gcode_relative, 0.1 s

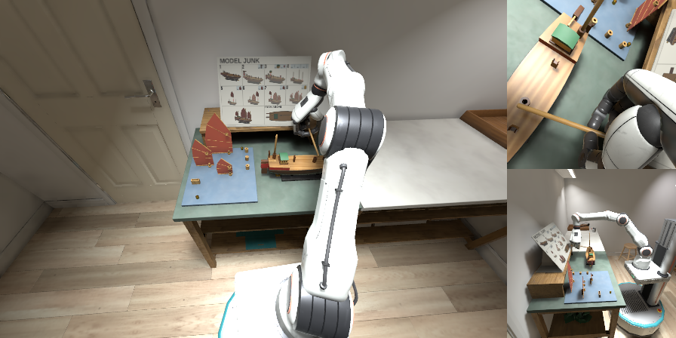R 671 -214 136, -2 -44 -90, 19 88 -43, 0, tips 24 52 154, 26 76 156, 9 62 98, -14 57 88, -30 56 79. Base. Head -8 47. Camera 21 144 648, 67 -9 -73, -14 -99 0

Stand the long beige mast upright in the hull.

G91 G1 X0.0 Y0.1 Z9.6 A0.0 B0.0 C0.0 S0.1
M100 (middle) 0.0 0.1 -1.4
M100 (ring) 0.1 0.1 -1.4
M100 (little) -0.4 0.5 -1.2
